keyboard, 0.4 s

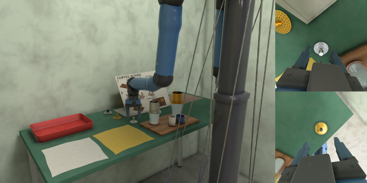R 616 375 1545, 0 100 0, 100 0 -5, 76. L -32 517 1317, 0 100 -1, 99 0 -13, 62. Base. Camera 552, 0 26 97, 100 1 0

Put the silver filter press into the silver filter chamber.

L> f5 x12
